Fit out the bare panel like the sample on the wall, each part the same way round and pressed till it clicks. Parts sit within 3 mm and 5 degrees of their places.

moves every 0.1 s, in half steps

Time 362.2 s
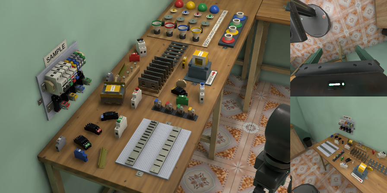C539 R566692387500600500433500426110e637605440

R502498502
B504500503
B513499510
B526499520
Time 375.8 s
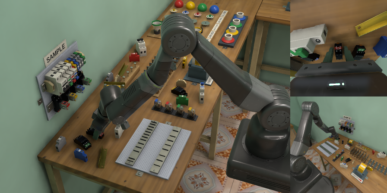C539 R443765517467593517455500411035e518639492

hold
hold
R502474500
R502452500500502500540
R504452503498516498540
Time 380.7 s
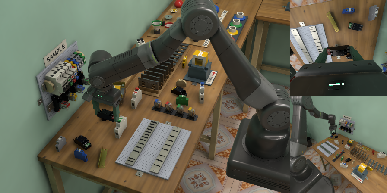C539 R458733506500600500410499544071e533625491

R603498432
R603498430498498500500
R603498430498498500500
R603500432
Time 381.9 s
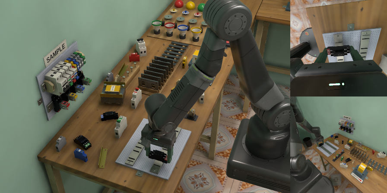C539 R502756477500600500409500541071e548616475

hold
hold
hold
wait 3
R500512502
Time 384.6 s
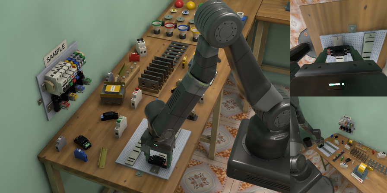C539 R502762477500600500409500541073e542620473

hold
hold
hold
hold
R502474500
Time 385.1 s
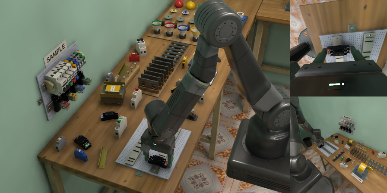C539 R502762477500600500409500541079e542620473

R502446500
R499414506500498500500
R493394515500496500506
R476400540500490500500
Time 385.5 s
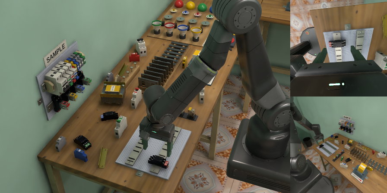C539 R501745478500600500408500539079e557612478

R455424565500484500500
R436458585500478498500
R430484596500476498500
R430498598500474500500
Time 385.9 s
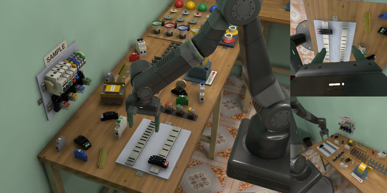C539 R488734496500600499403501525085e555612486

R430500598502474502500
R430500598502474500500
R428500598502474500500
R428500598502474502500
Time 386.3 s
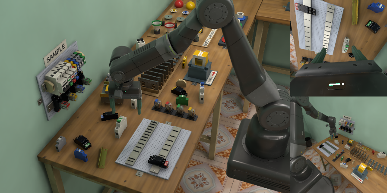C539 R471734517501600500400501504085e541619495

R432502597502476502500
R435516593500476500500
R438536586500478500500
R455566565502484500500
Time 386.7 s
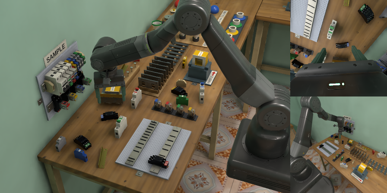C539 R456738538501600499401501486085e528631506

R474582538502490502500
R489570514
R500544502
R502520498
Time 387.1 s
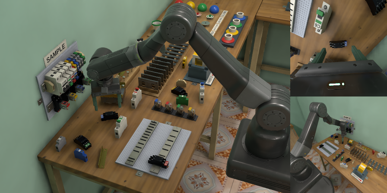C539 R452753543500600500402500482085e520640510

hold
hold
hold
R502500498500498500500
hold
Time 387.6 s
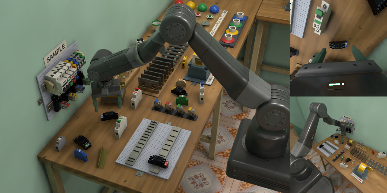C539 R452754543500600500402500481085e519640510

R502498500
hold
R502500500
R504514499500502500500
R505528497
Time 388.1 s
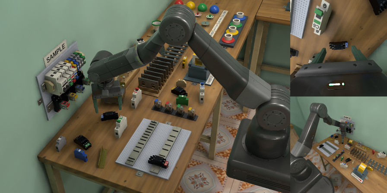C539 R452756543500600500402500482085e519641510

R505538497500502500500
R502542498
R502536500
R502524500500500500460
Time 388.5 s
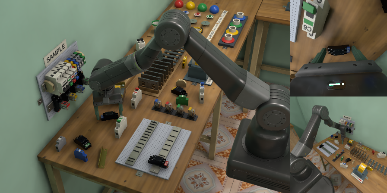C539 R452765543500600500402500482085e516645511

R502510500500500500460
R502504498500500500460
hold
R502498500500500500460
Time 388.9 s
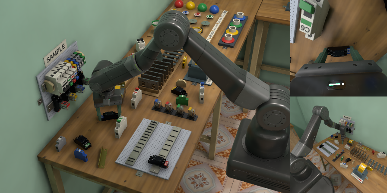C539 R452766543500600500402500482071e515646511

R502498500500500500490
R502498500500500500490
R502498500500500500490
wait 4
R502474498
R502444498
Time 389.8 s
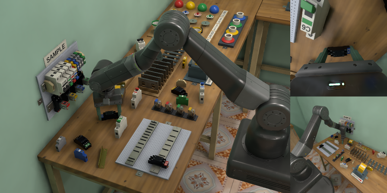C539 R452764543500600500402500482071e516645511

R502410498
R505388497500496500500
R519386487500478500500
R535402476500458500500
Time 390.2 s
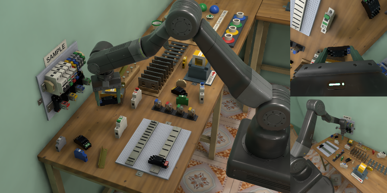C539 R454742541500600500403500475071e525634508

R554438464500438500500
R568472456500420500500
R573492451500412500500
R573498449500412498500
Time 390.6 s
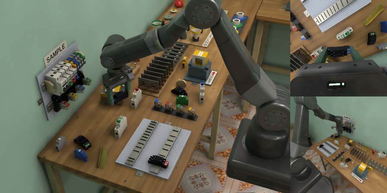C539 R468733532500600500432500426071e538622502

R573498451500412498500
R573498451500412500500
R573498451500412500500
R573498449500412500500
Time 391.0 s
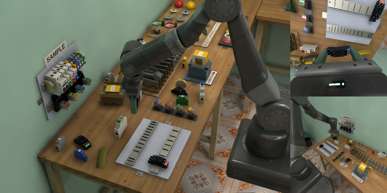C539 R484733521500600500494500400071e550614497

R573500449500412498500
R573500451500412498500
R571498451500412500500
R571502451500414500500
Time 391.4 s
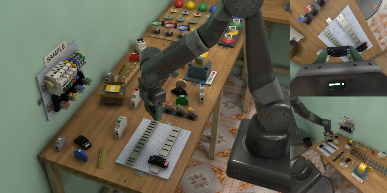C539 R500733511500600501558501419071e562609492

R568526454500420500500
R558554462500430500500
R537580477498454500500
R517592487498478498500
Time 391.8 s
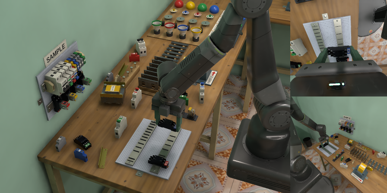C539 R512744502499600500591501457071e562609489

R505576495500492500500
R502548500
R504520501
R502504500
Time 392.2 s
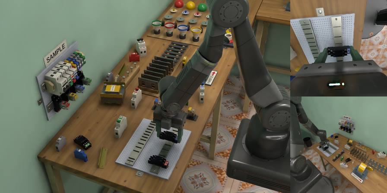C539 R513756502500600500592500461071e550614488

hold
hold
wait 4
R500512502
R500524502
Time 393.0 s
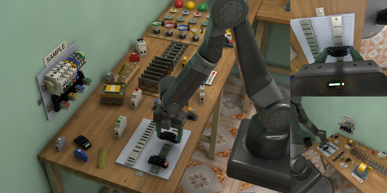C539 R512757502499600500592501461071e549615488

R500524500
R502520500
R502520500
R502522500
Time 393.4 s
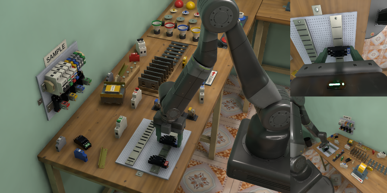C539 R513762502499600500592501461071e544618487

R500524502
R500530502
R500530502
hold
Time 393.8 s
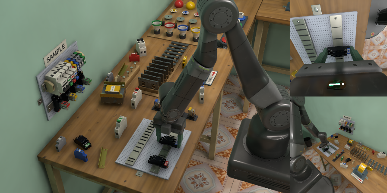C539 R513763502499600500592501461071e543618487

R500520502
R500510502500500500500
R500502502
R500494502
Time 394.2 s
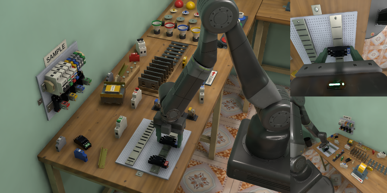C539 R513763502500600500592500461071e544618487

R500492502
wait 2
R500494502500500500510
R500496502500500500508
R500498502
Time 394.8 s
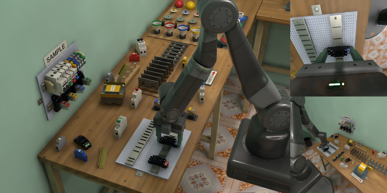C539 R513763502500600500592501461077e543618487

hold
hold
hold
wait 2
R502476500
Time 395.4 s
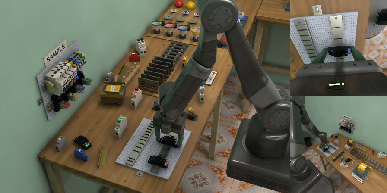C539 R512762502500600500592500461079e544618487

R500448500
R499416504500502500500
R496396511500504500481
R485400536500514500500
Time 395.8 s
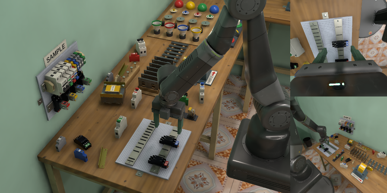C539 R511743504499600500591501458077e561609489

R469420563500526500500
R456454587500536500500
R448482600500542500500
R445498605500544498500
